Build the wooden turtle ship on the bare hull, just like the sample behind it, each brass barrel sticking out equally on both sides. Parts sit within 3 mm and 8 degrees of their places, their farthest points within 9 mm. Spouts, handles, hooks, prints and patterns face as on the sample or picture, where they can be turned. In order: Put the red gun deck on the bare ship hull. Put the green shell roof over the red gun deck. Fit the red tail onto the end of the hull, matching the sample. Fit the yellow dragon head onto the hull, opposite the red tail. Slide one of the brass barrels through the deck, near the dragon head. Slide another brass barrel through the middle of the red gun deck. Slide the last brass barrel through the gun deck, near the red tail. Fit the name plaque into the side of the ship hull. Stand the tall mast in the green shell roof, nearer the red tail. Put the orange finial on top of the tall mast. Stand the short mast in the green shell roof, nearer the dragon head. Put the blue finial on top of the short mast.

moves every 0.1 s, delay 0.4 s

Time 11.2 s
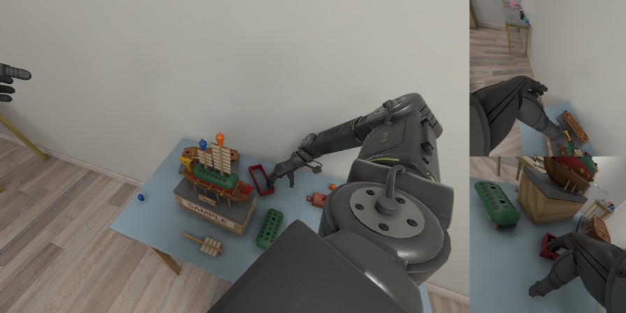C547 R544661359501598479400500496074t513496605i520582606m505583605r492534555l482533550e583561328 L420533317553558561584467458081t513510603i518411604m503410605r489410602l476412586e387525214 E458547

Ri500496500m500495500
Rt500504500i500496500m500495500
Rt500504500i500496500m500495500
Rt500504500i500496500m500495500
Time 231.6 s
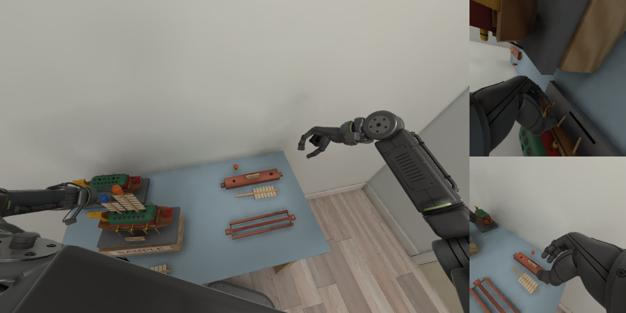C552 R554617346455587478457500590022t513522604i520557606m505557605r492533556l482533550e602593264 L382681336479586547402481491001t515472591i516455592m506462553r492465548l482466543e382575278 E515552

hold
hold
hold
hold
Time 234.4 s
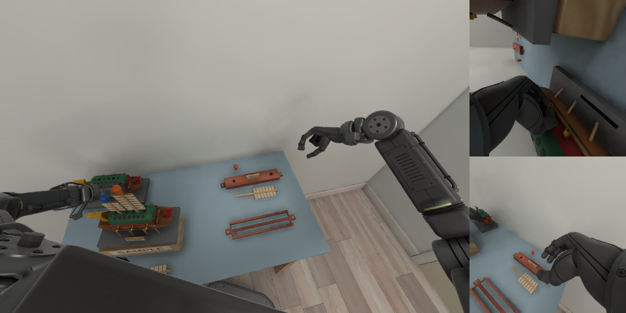C552 R554617346455587478457500590022t513522604i520557606m505557605r492533556l482533550e602593264 L381680346479574564402481490001t515472591i516455592m506462553r492464547l482465543e384581278 E515552

Lt500500501i500501500
Lt500501500i500499500
Lt500502500i499498500
Lt500502499i499497499
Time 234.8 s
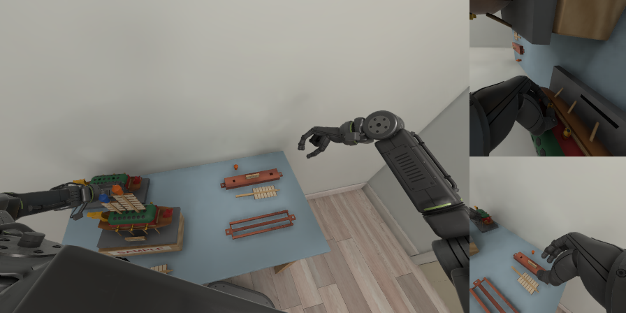C552 R554617346455587478457500590022t513522604i520557606m505557605r492533556l482533550e602593264 L381680346479574564402481490001t515472591i516455592m506462553r492464547l482465543e384581278 E515552

Lt500503500i499497500
Lt500505500i499492500m500501503r500500501l500502502
Lt500503500i499493500m500501506r500503503l500501502
Lt500500499m500501506r500502505l501502504
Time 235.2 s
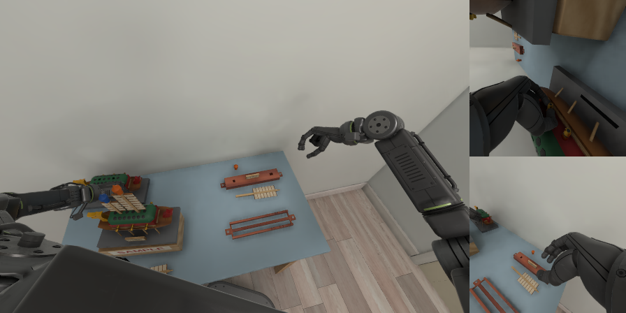C552 R554617346455587478457500590022t513522604i520557606m505557605r492533556l482533550e602593264 L381680346479574564402481490003t515474591i515453592m506462553r492464547l482465543e384581278 E515552

Lt500499500m500500505r500501503l500500503
Lm500500504r500500502l500500502
Lr500500502l500500501
L501497497l500500501
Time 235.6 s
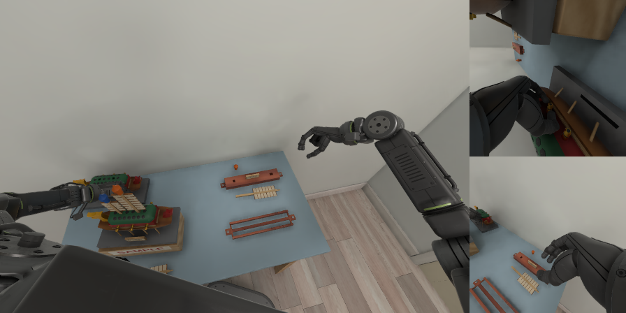C552 R554617346455587478457500590022t513522604i520557606m505557605r492533556l482533550e602593264 L381680346479574564402481490010t515478591i515446592m506463556r492465549l482466544e384581278 E515552

L501493495r500500502l500500501
L502487491r500500502l500500501
L502481487l501501502
L502479485
L502480487
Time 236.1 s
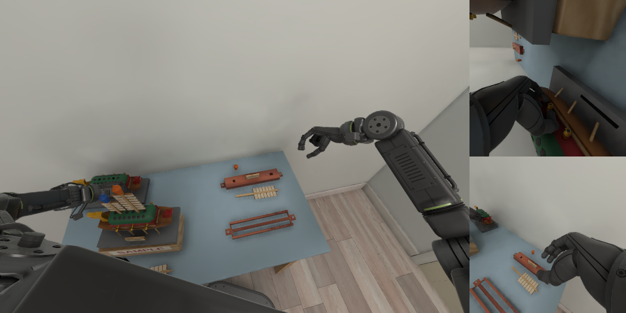C552 R554617346455587478457500590022t513522604i520557606m505557605r492533556l482533550e602593264 L381680346479574564402481490010t514477591i514445592m506464562r492466553l482467548e384581278 E515552

L502486490
hold
hold
hold
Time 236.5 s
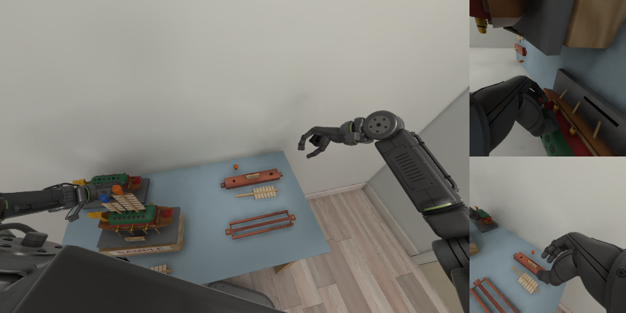C552 R554617346455587478457500590022t513522604i520557606m505557605r492533556l482533550e602593263 L381675343479574564402480490010t514477591i514444592m506464562r492466555l482467550e381575275 E515552

hold
hold
Lt500500501i500499501
Lt500506507i498493508
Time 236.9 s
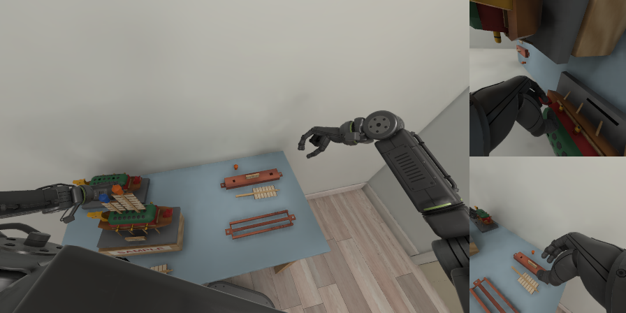C552 R554617346455587478457500590022t513522604i520557606m505557605r492533556l482533550e602593264 L382672341479574564402481490010t514477591i514444592m506464562r492466555l482468550e379571274 E515552

Lt500518513i498480513
Lt500526512i499473510
Lt499526505i501477503
Lt498516500i501487498
Lt498509499i500495499
hold
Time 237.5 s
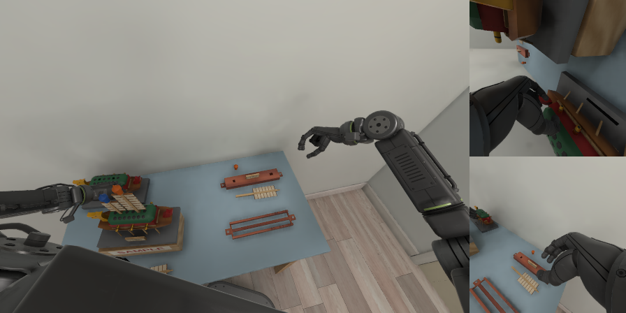C552 R554617346455587478457500590022t513522604i520557606m505557605r492533556l482533550e602593264 L382672341479574564402481490029t515488601i512430604m506464562r492466555l482468550e379571274 E515552

hold
hold
L496497494499500499500t500495501i500507501
L490494488498500497500t500493502i500507502
L480490479496499495500t500489502i500510502m500500499r500500499l500499499
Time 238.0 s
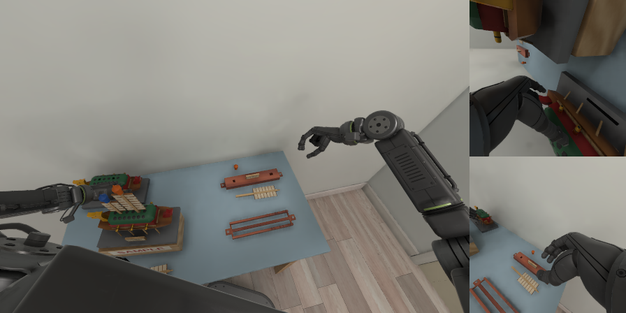C552 R554617346455587478457500590022t513522604i520557606m505557605r492533556l482533550e602593264 L382672341479574564402481490061t512510603i513411604m506464562r492466555l482468550e379571274 E515552

L472487471494498493500t500497501i500503501m499500500r499500500l500499500
L466485461491498491500t500495501i500506501m500500499r500500499
L465483453489500490500t500502499i500497499m500500501r500500501l500500501
L470484445487503490500t500499500i500501500
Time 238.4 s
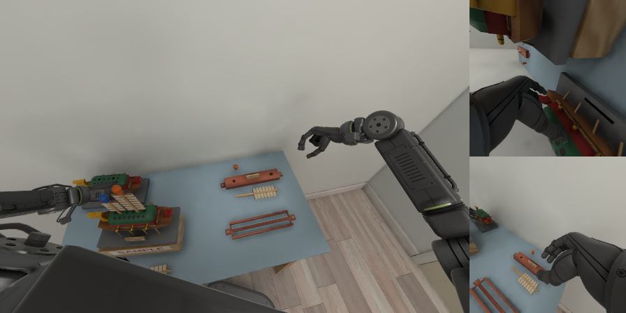C552 R554617346455587478457500590022t513522604i520557606m505557605r492533556l482533550e602593263 L380671339480575563402482490052t512505605i513417605m506464562r492466555l482467550e379570274 E515552

L478485440486506489500t500495501i500505501m500500498r500499498l500500498
L489488437485509489500t500501499i500498499m499500500r500499500l500501500
L501492436485511489500i500496499m500500501r500500501
L515496438485513490500t500504499r500500501l500500501
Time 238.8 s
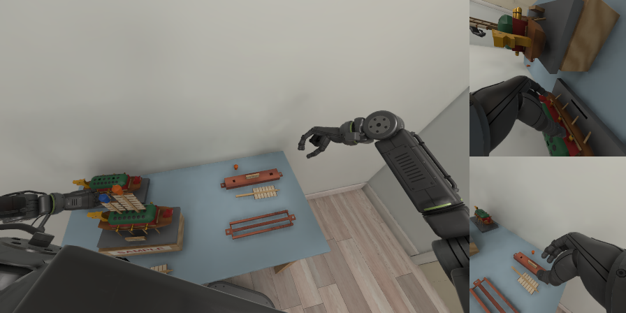C552 R554617346455587478457500590022t513522604i520557606m505557605r492533556l482533550e602593264 L370667328486581556401490490045t513501606i513422606m505464562r492466555l482467550e377566272 E515552

L526499441486515490500
L537501446487515491500
L544502451488515491500
L551503457489514491500
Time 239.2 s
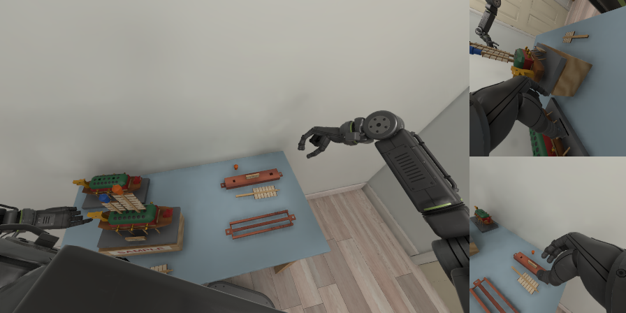C552 R554617346455587478457500590022t513522604i520557606m505557605r492533556l482533550e602593264 L366664306502591541400502501047t513502605i513419605m505464562r492466555l482468550e376562270 E515552

L555504462490513491500
L559505468491511492500
L562505472492509492500
L564505477493507492500
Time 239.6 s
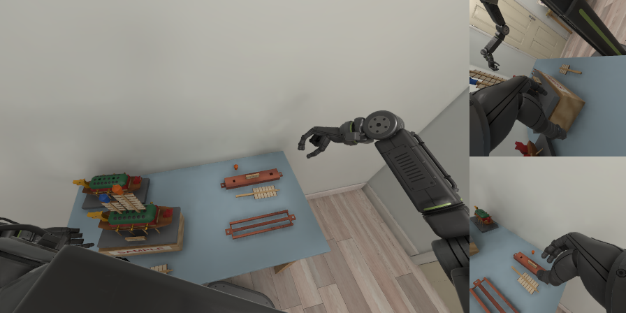C552 R554617346455587478457500590022t513522604i520557606m505557605r492533556l482533550e602593264 L378664288517595526402514516049t513503605i513419605m505464563r492466555l482467550e375559269 E515552

L566504482494505492500
L567504487494504492500
L568503491495502493500
L568503494495500493500
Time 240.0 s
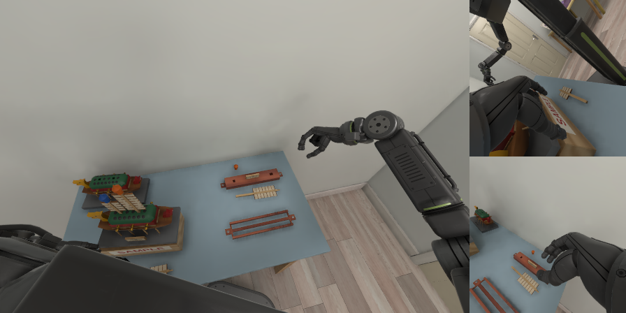C552 R554617346455587478457500590022t513522604i520557606m505557605r492533556l482533550e602593264 L394666278527595515406523524049t513503605i513419605m505464563r492466555l482467550e375558269 E515552

L567502498496498493500
L567502502497496494500e506522507
L567501506497494494500e507524507
L566500511498492495500
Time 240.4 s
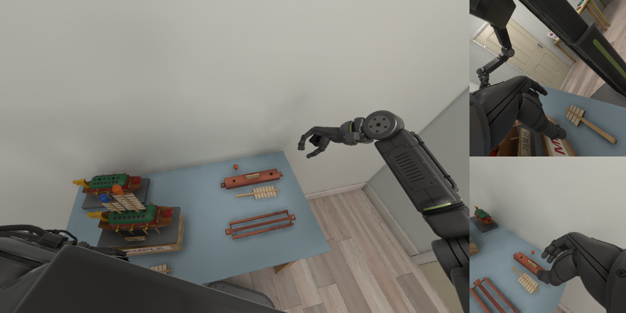C552 R554617346455587478457500590022t513522604i520557606m505557605r492533556l482533550e602593264 L419667273536593506410534526049t513503605i513419605m505464563r492466555l482467550e376561269 E515552

L565500514498491495500
L564499518499490496500
L563499521500488497500
L561499525501487498500
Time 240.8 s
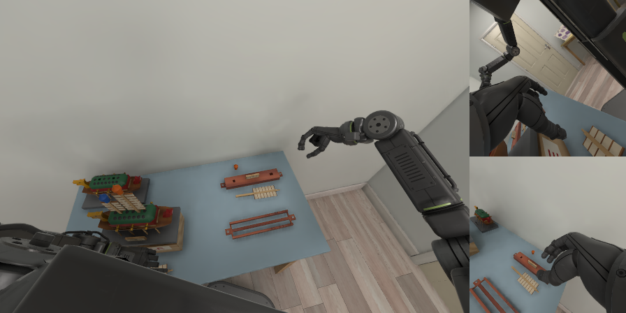C552 R554617346455587478457500590022t513522604i520557606m505557605r492533556l482533550e602593264 L441668274543590504411541521049t513503605i513419605m505464563r492466555l482467550e377568271 E515552

L560498529502486498500
L558498532502485499500
L555498536503484500500
L553498539504484502500
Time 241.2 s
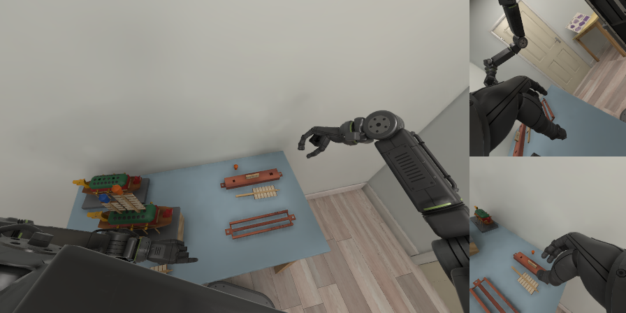C552 R554617346455587478457500590022t513522604i520557606m505557605r492533556l482533550e602593264 L462668280546589508411545510049t513503605i513419605m505464563r492466555l482467550e380578272 E515552

L551498542505483503500
L548498545507483504500
L544499547508483505500
L541500550509484507500
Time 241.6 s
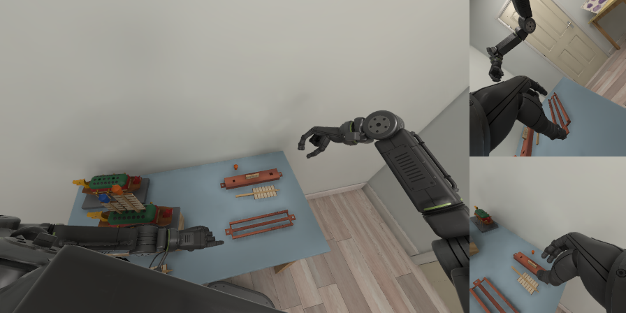C552 R554617346455587478457500590022t513522604i520557606m505557605r492533556l482533550e602593264 L479668290545588516411546498049t513503605i513419605m505464563r492466555l482467550e386590272 E515552

L539501553509485509500
L537502555511487511500
L534503556512488513500
L532504557513491515500
